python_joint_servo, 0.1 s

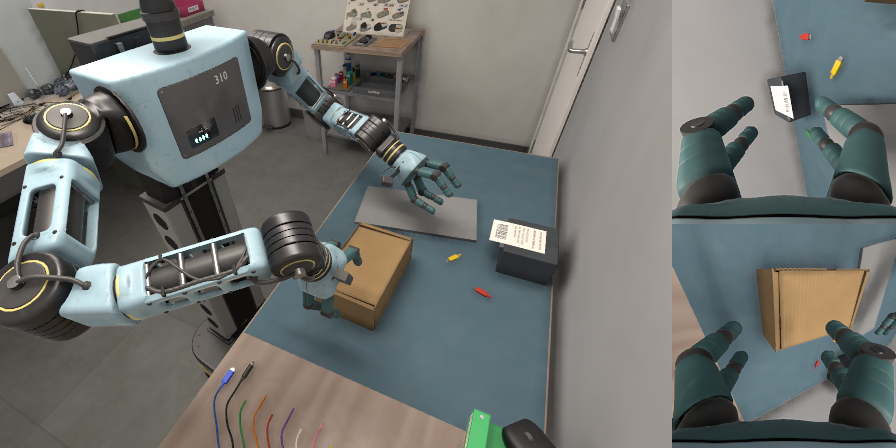R joints 65 46 -68 99 94 -77 -48, 479 -103 951, -4 46 -88, -8 88 47, 84, tips 19 -50 131, 19 50 131, -19 50 131, -19 -50 131. L joints -1 42 -17 125 6 -51 33, 546 235 947, 89 -9 -45, -44 13 -89, 60, tips 19 38 131, 19 -38 131, -19 -38 131, -19 38 131. Torso joints 712. Base. Camera 727 -430 1467, -44 60 -67, 83 55 -6
right.servo_j([1.134, 0.800, -1.178, 1.721, 1.636, -1.345, -0.839])
right.gripper.move(0.084)
right.move_thumb(0.019, -0.050, 0.131)
right.move_index(0.019, 0.050, 0.131)
right.move_middle(-0.019, 0.050, 0.131)
right.move_ring(-0.019, -0.050, 0.131)
left.servo_j([-0.016, 0.724, -0.293, 2.184, 0.104, -0.890, 0.574])
left.gripper.move(0.060)
left.move_thumb(0.019, 0.038, 0.131)
left.move_index(0.019, -0.038, 0.131)
left.move_middle(-0.019, -0.038, 0.131)
left.move_ring(-0.019, 0.038, 0.131)
torso.move(0.712)
base.move(0.000, 0.000, 0.000)

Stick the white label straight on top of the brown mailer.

right.move_middle(-0.019, 0.051, 0.130)
right.move_ring(-0.019, -0.051, 0.131)
left.servo_j([0.050, 0.531, -0.304, 2.093, -0.122, -0.972, 0.682])
left.gripper.move(0.059)
